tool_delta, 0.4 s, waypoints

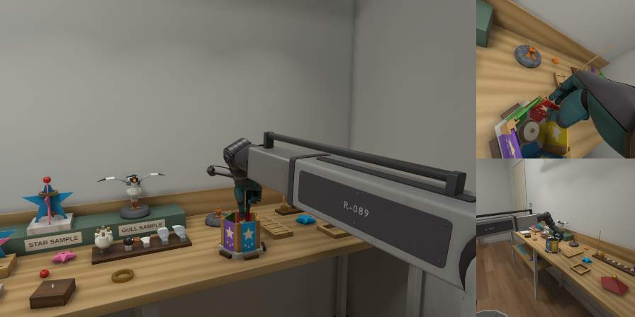R 13 316 935, 0 100 -2, 23 2 97, 15, tips 15 33 122, 24 62 123, 7 63 123, -9 30 74, -18 31 64. Base. Camera 1216, 0 15 99, 100 2 0

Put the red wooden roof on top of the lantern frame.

R476516466500500499521t500490500i500511500m500510500r500501503l500501506 B500500500
